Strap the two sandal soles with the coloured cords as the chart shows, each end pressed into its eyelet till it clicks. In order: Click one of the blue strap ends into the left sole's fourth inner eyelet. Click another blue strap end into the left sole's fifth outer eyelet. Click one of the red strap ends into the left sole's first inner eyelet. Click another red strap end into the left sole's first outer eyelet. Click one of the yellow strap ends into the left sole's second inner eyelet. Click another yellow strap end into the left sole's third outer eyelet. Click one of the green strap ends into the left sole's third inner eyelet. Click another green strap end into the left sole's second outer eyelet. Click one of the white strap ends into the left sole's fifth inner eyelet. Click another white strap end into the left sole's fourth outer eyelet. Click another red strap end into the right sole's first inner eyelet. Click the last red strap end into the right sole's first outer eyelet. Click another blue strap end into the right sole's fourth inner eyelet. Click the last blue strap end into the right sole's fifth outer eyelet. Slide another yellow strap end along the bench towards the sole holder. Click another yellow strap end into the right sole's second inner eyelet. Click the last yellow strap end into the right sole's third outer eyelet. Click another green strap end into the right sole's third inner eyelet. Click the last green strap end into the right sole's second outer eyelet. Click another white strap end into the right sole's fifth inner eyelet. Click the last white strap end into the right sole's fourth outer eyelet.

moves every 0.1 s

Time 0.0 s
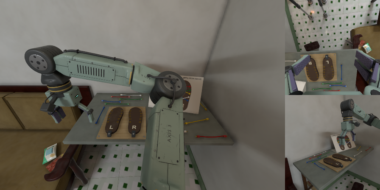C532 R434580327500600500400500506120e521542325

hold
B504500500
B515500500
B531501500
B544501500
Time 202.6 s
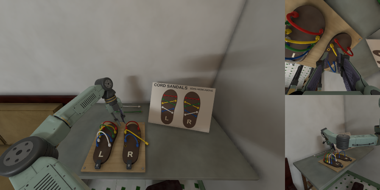C532 R470619363529594484583483553023e424577288

R516493495508535496500e504487505
R518497494507535496500e505489507
R520499494507536495500e505497508
R521500493507536494500e505497508
R520501494507535495500e505494507
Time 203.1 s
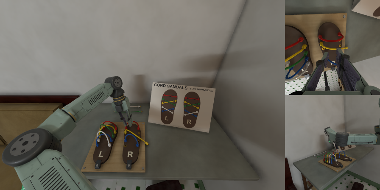C532 R480618360525595479595472487023e427572292

R519500494506534495500e505497507
R519500494505534494500e506496508
R520500494505535493500e507494509
R520500494505535493500e506501509
R520500493505535492500e506498508
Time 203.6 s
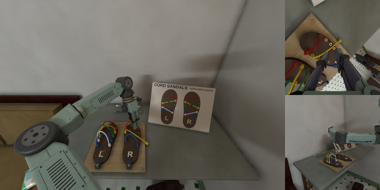C532 R491618357520594474563467429023e430571297

R519502493504535492500e507494508
R517504495504535492500e508502511
R517508496504535492500e507504510
R515512495503534491500e507501509
R512515495503532491500e506508509
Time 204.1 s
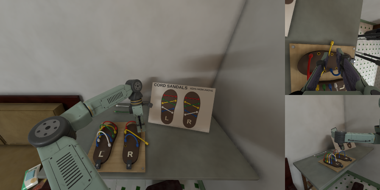C532 R500622354516594469501468405023e434570302

R510518496502526493500e504514507
R508519496501517496500
R505517497501508498500
R502511498
R500506499
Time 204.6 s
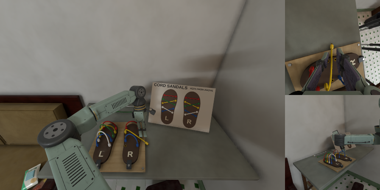C532 R503630352514594468479471407023e435576304

hold
hold
hold
R501501501497498501500
R502503502494496502500
R504506503491495503500
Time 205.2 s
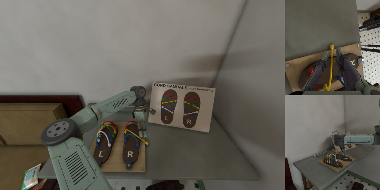C532 R503631353514592464482466408023e437576306

R505507504488493504500e517495517
R506508505487492506500e521488519
R506508504487492506500e522486518
R506511501489493505500e519490515
R506514497493495504500e511500509
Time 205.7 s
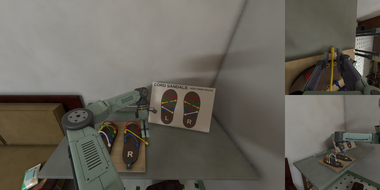C532 R506636354512583445498445416023e447572315

R506516492497498502500e504504504
R506516490e498507499
R503512491500500500500e497505498
R501509494e497504498
R501505496
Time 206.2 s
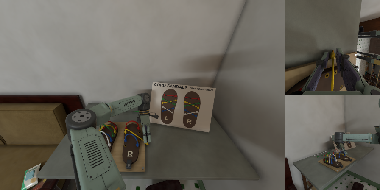C532 R509643350512581443501442418023e447574315

R501503497
R500502499
R500501500
R500501500500500500477
hold
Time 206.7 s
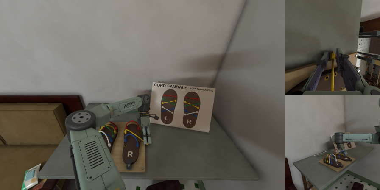C532 R509644350512581443501442418021e447575315

hold
hold
hold
hold
hold
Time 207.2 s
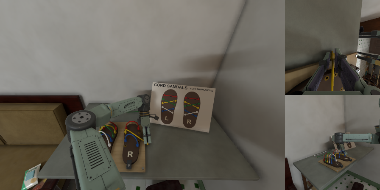C532 R509644350512581443501442418012e447575315

hold
hold
hold
R499496501
R497491501501500501500
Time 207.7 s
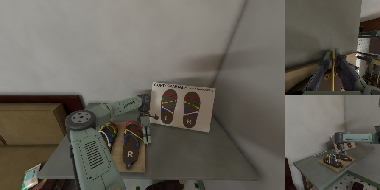C532 R508643350512581443501443418012e447575315

R495485502505501503500
R494481502510503506500
R494480503515505510500
R494481503519506512500
R492483504520506513500
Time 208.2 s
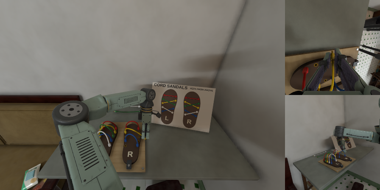C532 R505633351493594465502465406012e445562311

R491487506520506514500
R490493507519507514500e502476492
R488498508519507514500e498490494
R488502506515505511500e496498496
R490506503510503508500
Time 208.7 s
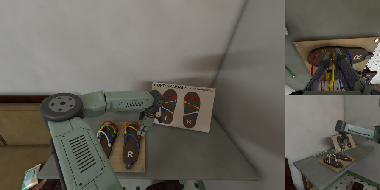C532 R499631355469595498496497400012e445552307

R493507501506502505500
R496506500
R498503500
hold
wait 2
R499501500499500500500
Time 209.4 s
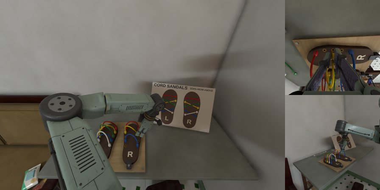C532 R497633355466594502494500400012e445552307

R497502499498500500500
R498503499
R499503500
R500503500
R500504500
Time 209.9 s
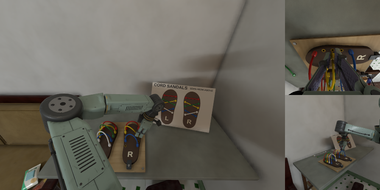C532 R497635354466594500494498400012e444552307

R500505500
R500505500
R502504500
R504505500
R505504500
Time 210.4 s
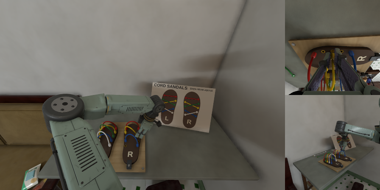C532 R497636354465594500495498400012e445553308

R506503500
R507503500
R507503500
R507503500
R506503499
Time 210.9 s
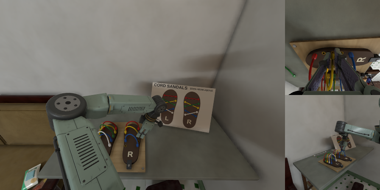C532 R499636354465594500495498400012e446553309

R505504499
R503505500
R501506500
R500506500
R500507500
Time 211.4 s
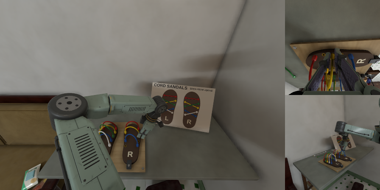C532 R500637354465594500494498400012e447554310

R500508500
R500509500
R500509500
R500507500
hold
R500507500499500499500
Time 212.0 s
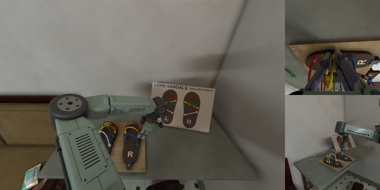C532 R500638355465594501495499400012e447554310

hold
R500506500
R500504501
R500502501
R501500501
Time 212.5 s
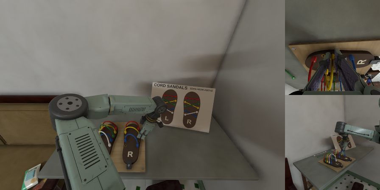C532 R500638354465594500495498400012e447554310

R501498501500500499510
R501498501500500499508
hold
hold
hold
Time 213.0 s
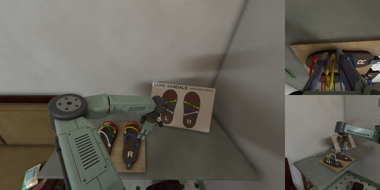C532 R500637354466594500495498400021e446554310

R503497500
R506493500
R511485501
R513478502501498501503
R510474504506489502500e509489502
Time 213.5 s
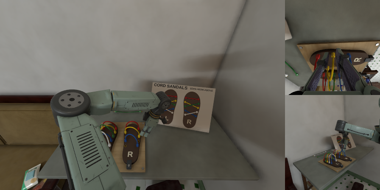C532 R505630355465594500498499400023e449551311

R504471508511478502500e503497501
R495473512514471502500e500498499
R488478516516468502500
R483486520517468502500
R481493523517469502500
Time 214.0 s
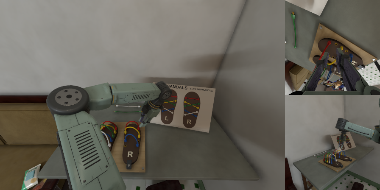C532 R500618363460592506550527417023e450547310

R479498526518469502500
R479500526519470501500
R479500526519470500500
R478500527520469500500
R478501527520470499500
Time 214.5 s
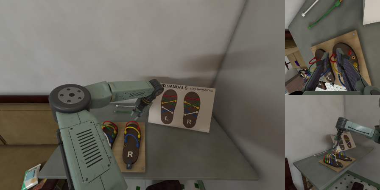C532 R489618376454588512581547465023e451546310

R479501527521471499500
R478501527521471499500
R478500527521471498500
R478501527522471497500
R479501527523471497500
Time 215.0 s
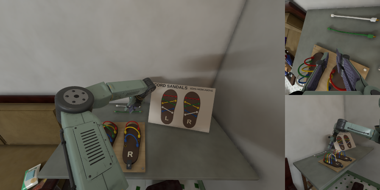C532 R476618392448583519582543538023e452549312

R479501527523472497500
R478500527523472496500
R479501527523473496500
R480503525523474496500
R483510522524474495500
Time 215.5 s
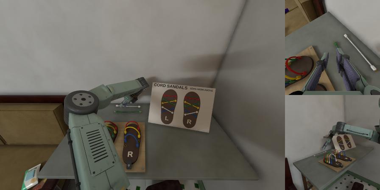C532 R464619406442578524550510586023e453554315

R485517519525474494500
R488524515525474494500
R491529511524476495500
R492531509519482496500
R493528508513488496500
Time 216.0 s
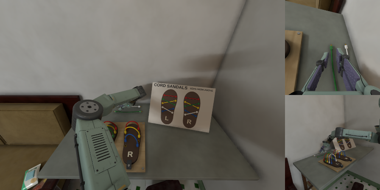C532 R458633413438572529510470595023e453566319

R494521505507494498500
R496513502
R498506501501500500500
hold
hold
hold
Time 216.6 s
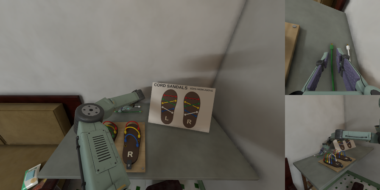C532 R456638414437572531506465594023e453570319

R495501500
R490502501
R484505503
R481507504
R483509504
